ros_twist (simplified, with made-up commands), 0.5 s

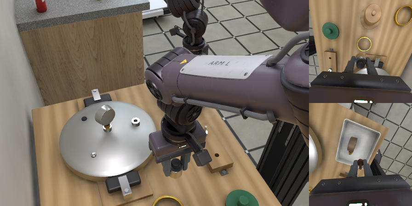R 251 -167 107, 0 0 -100, -75 -67 0, 17. L 358 235 182, 0 0 -100, 96 29 0, 33. Base. Camera 437 628 779, -6 -71 -70, -100 8 0

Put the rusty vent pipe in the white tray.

right_twist: {linear: {x: -0.003, y: 0.000, z: -0.067}, angular: {x: 0.00, y: 0.00, z: 0.00}}
right_gripper: {position: 0.000}
left_twist: {linear: {x: -0.001, y: 0.000, z: 0.000}, angular: {x: 0.00, y: 0.00, z: 0.00}}
left_gripper: {position: 0.000}
cmd_vel: {linear: {x: 0.000, y: 0.000}, angular: {z: 0.000}}
